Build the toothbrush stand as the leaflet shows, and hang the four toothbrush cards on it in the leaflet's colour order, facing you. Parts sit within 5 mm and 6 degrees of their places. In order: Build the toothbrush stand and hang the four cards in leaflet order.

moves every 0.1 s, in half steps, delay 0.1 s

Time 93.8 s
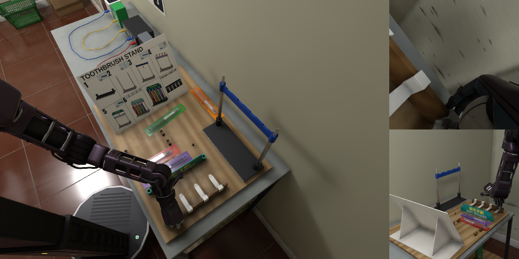C558 R471703285480596483556497417010t513528604i521551605m505552605r492534552l482533547e402641326

R497458502
R498468501r500500498l500501498
R498484501498500501500
hold
Rr500501498l500501499
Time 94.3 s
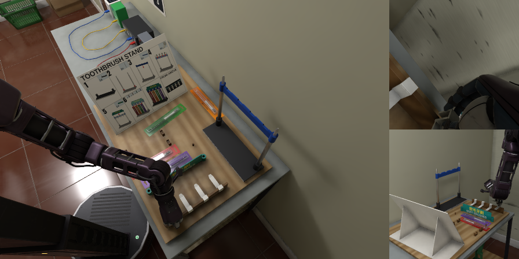C558 R471696285480596482556496417010t513528604i521551605m505552605r492534549l482534544e401641327

hold
R499488503
R504466507501496497500e499500513
R518444520500490493500e502496532
R536430534501482487500r499501499l500501499e503494538
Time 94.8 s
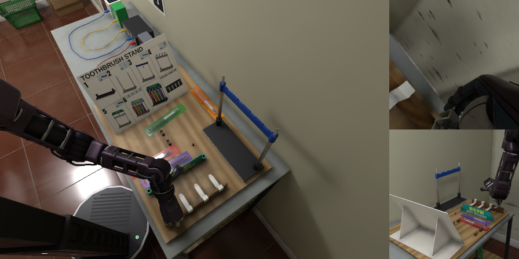C558 R473691286482597482558496419010t513528604i521551605m505552605r492535548l482535543e401641330

R552420547502474482500
R558418553503470479500
R561416553503468479500
R561416553503468479500
R564416554501466480500
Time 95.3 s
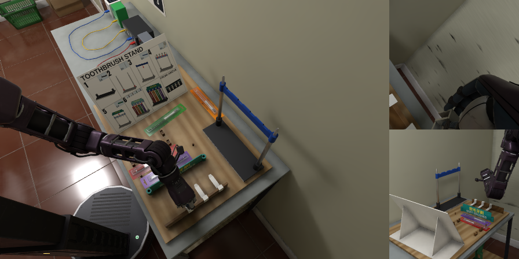C558 R487672298501598482574487434010t513528604i521551605m505552605r491535547l482536542e403640334

R563418557502466482500
R566420557501464483500
R567422559500462486500
R566430557498460489500
R568434556496460493500
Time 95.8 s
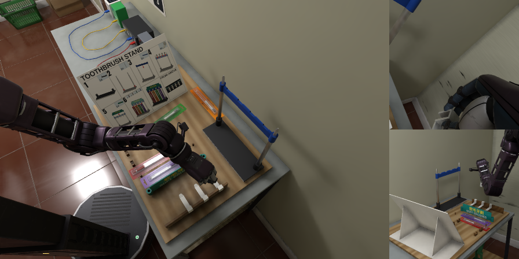C558 R504654311518597485588477459010t513528604i521551605m505552605r491535547l482536542e411638333

R564444554496460498500
R563450552494460502500
R559458550493460504500
R557464547492460505500
R553470544490460507500
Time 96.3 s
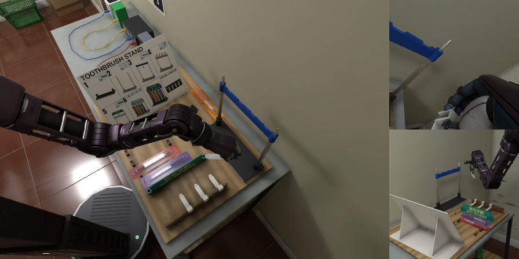C558 R519643324521597487597477491010t513528604i521551605m505552605r491535547l482536542e425632328

R552472543489460509500
R550472544489462509500
R552472543489462509500
R551472545489462509500
R551472545489462509500e566436481
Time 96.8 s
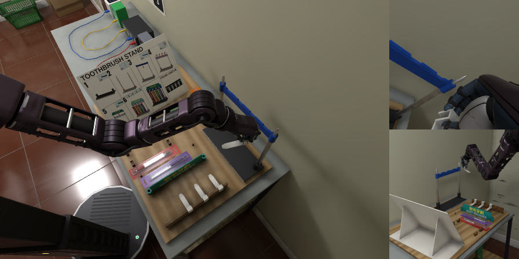C558 R532637334518597484596486523010t513528604i521551605m505552605r491535547l482536542e440622325

R550472544489462509500
R548474540489464509500
R546482537491468508500
R539494534493474504500
R532508527497482502500
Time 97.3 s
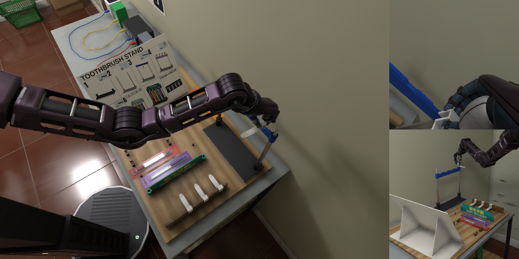C558 R544632343516597480587496550010t513528604i521551605m505552605r491535547l482536542e454605324

R523520521
R513522513500496500500
hold
hold
hold
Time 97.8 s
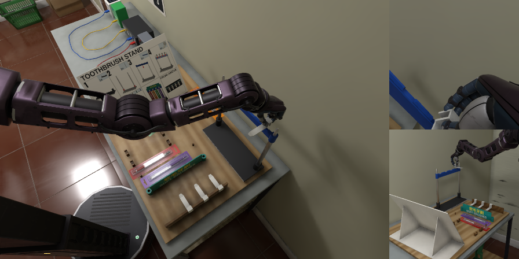C558 R547636346516597480584497554010t513528604i521551605m505552605r491535547l482536542e456600326

hold
Rt503515495i498491497r500501500
R496500501
R494502502499500498500
R494506502
R494514502
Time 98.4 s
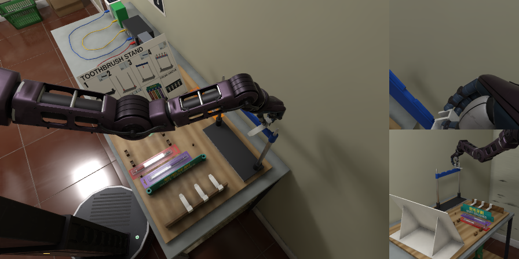C558 R547636346517596480584496554010t513528604i521551605m505551605r491536547l482536542e456601326

R496520501
R497524499
R499524498
R499522496
R499520496
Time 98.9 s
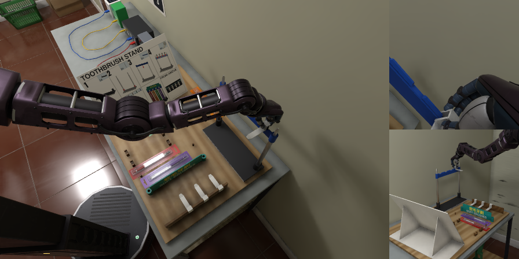C558 R547642346517596480584496553010t513528604i521551605m505551605r491536547l482536542e456602326

R498518497
R496514501
hold
hold
R496500501
